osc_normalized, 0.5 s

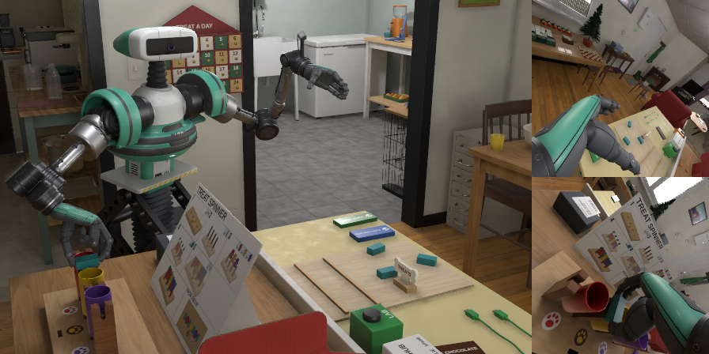R 406 -614 981, 27 -15 -95, 51 86 1, 45, tips 13 13 124, 24 72 125, 6 73 125, -10 43 55, -22 42 51. L 477 310 1225, 55 -74 -38, -77 -63 12, 96, tips 15 12 123, 21 -106 124, 4 -106 125, -13 -107 122, -28 -104 102. Base. Camera 1464 -1380 1592, -56 76 -32, 81 59 -1

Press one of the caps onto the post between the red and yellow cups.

[-0.016, 0.007, -0.026, 0.060, 0.097, -0.002, 0.38, 0.000, 0.000, 0.000, 0.000, 0.000, 0.000, 0.000, 0.000, 0.000, 0.000, 0.000, 0.000, 0.000, 0.000, 0.000, 0.000, 0.000, 0.000, 0.000, 0.000, 0.000, -1.00, 0.000, 0.000, 0.000, 0.000, 0.000, 0.000, 0.000, 0.000, 0.000, 0.000, 0.000, 0.000, 0.000, 0.000, 0.000, 0.000, 0.000, 0.000]
